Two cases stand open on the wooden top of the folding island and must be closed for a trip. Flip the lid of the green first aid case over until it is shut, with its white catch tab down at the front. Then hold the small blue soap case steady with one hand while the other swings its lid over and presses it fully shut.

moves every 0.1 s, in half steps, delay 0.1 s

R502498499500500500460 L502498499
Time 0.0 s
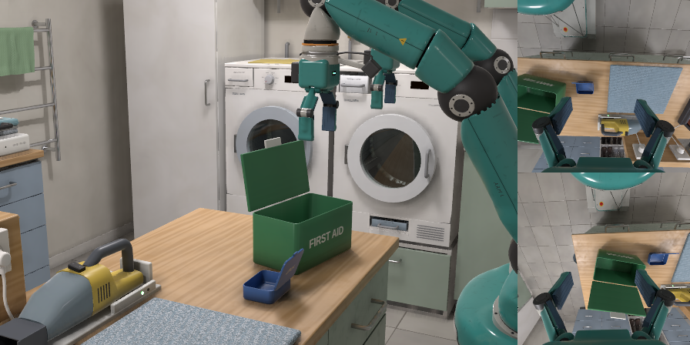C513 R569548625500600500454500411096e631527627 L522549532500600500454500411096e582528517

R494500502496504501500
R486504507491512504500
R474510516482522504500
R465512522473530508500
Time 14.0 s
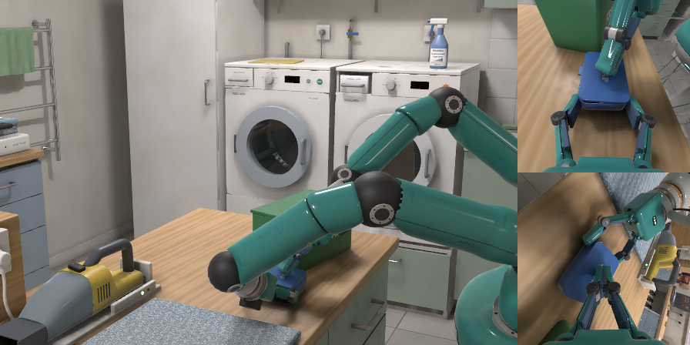C513 R511627573442570458433430476000e603548618 L505637564538552577589500455072e545571511

R500506500
R500506500
hold
hold
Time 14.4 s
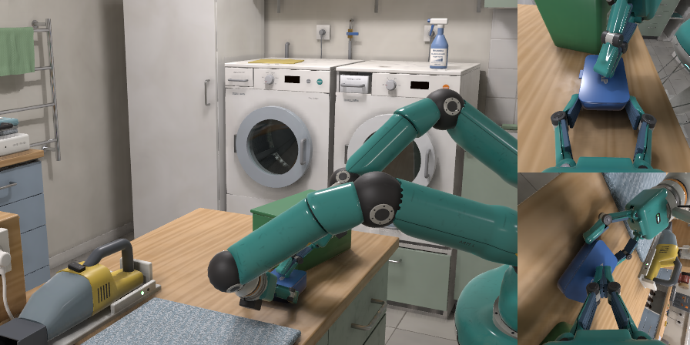C513 R510628574441569458433429476000e602549618 L505637564538552576589500455072e545572511

R502490499 L500498500503500501524
R503474501
R508450504 L498494494
R517434506500500500540 L495486487
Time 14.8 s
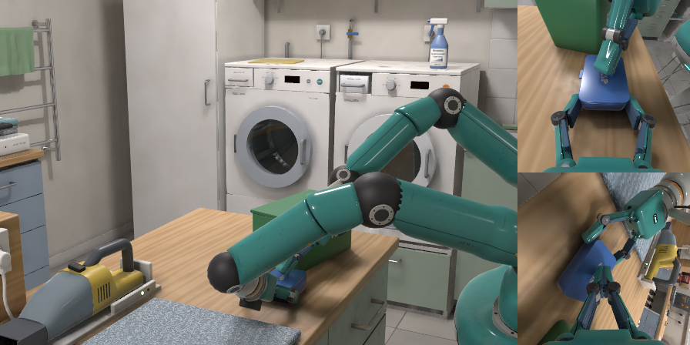C513 R510626574441570458433429476000e603548618 L505637564539551577589500455073e545572511

R527426509500500500540 L491468476
R532424512500500500540 L489450466
R533430513502500499540 L490430463
R530438512502500499540 L493418464
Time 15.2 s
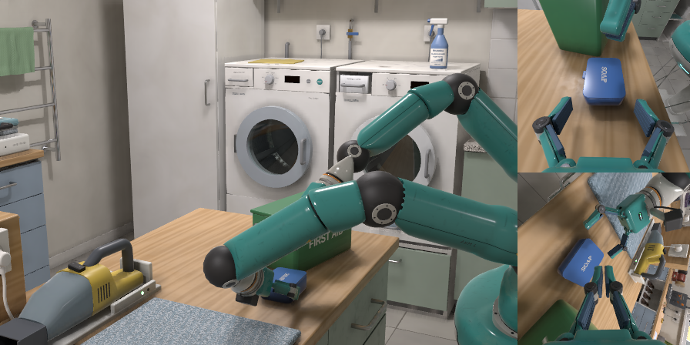C513 R515611576441569458433429477009e611539620 L503631559538551577589500455096e546570509

R525450510500500500539 L494422468
R517462506 L497436474
R510474505 L497452480
R505484502 L499468485
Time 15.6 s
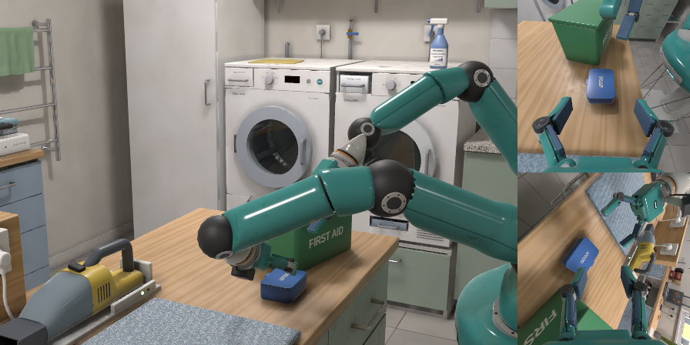C513 R521600578441569459433429476060e619533622 L502615552538551577590501455096e549565507

R503492501 L500482494
R502496499
hold
hold
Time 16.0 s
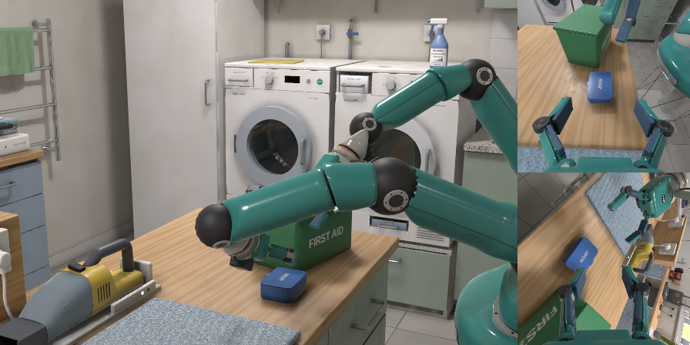C513 R521598579441570459433429476060e620533623 L501611550538551577589500455096e549565507

L502498499
hold
hold
hold
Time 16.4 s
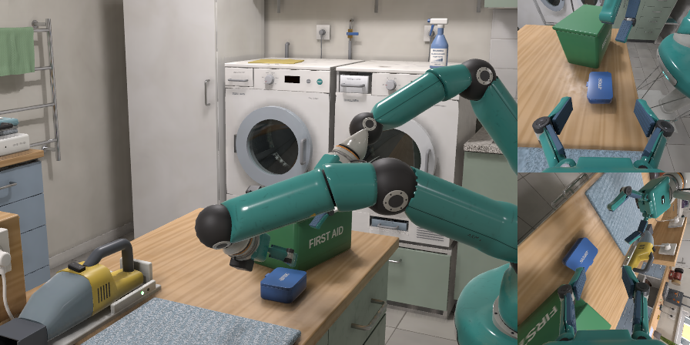C513 R521598579441570459433429476060e620533623 L501611550538551577589500455096e549565507

hold
hold
hold
